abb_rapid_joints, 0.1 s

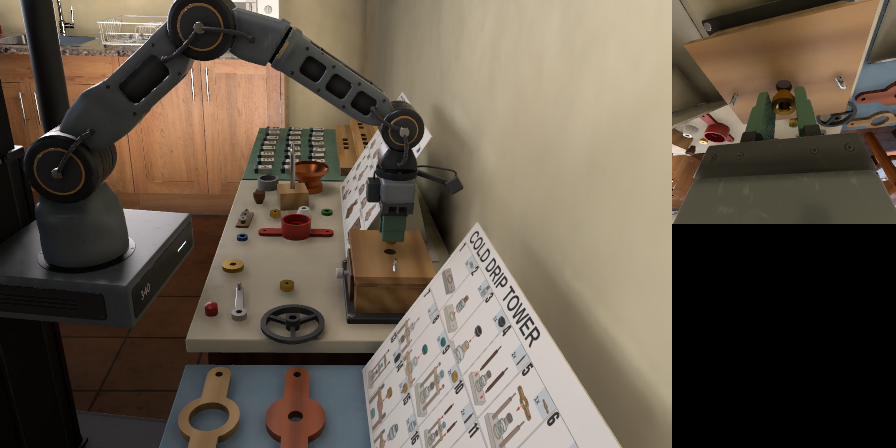R joints -9 40 82 0 58 1, 585 82 128, 0 -1 -100, 14 -99 1, 27. Torso joints 442. Base. Camera 574 -840 547, -9 91 -41, 99 11 3
MoveAbsJ [-9.0,39.7,82.4,-0.5,58.0,1.1], vmax, fine, tool0;
g_MoveTo 27.2;
Set_torso [442.2];
Set_base [0.0,0.0,0.0];

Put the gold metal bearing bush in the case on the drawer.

MoveAbsJ [-9.0,39.9,82.5,-0.5,57.7,1.1], vmax, fine, tool0;
g_MoveTo 0.0;
Set_base [0.1,0.0,0.0];
